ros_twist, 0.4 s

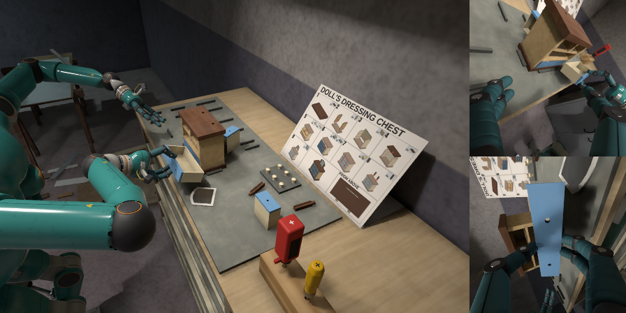R 539 -33 105, 88 24 -40, -41 -1 -91, 32, tips 0 -23 145, 12 26 146, -12 26 146. L 553 230 126, 46 -76 -47, -45 -65 61, 110, tips 0 64 146, 12 -63 147, -12 -62 147. Base. Camera 392 -797 689, 36 72 -60, 89 -45 0

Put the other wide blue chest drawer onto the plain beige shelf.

right_twist: {linear: {x: -0.014, y: 0.203, z: -0.019}, angular: {x: -0.02, y: -0.82, z: -0.09}}
right_gripper: {position: 0.017}
right_thumb: {thumb_x: 0.000, thumb_y: 0.000, thumb_z: 0.000}
right_index: {index_x: 0.000, index_y: 0.000, index_z: 0.000}
right_middle: {middle_x: 0.000, middle_y: 0.000, middle_z: 0.000}
left_twist: {linear: {x: 0.000, y: 0.000, z: 0.000}, angular: {x: 0.00, y: 0.00, z: 0.00}}
left_gripper: {position: 0.110}
left_thumb: {thumb_x: 0.000, thumb_y: 0.000, thumb_z: 0.000}
left_index: {index_x: 0.000, index_y: 0.000, index_z: 0.000}
left_middle: {middle_x: 0.000, middle_y: 0.000, middle_z: 0.000}
cmd_vel: {linear: {x: 0.000, y: 0.000}, angular: {z: 0.000}}
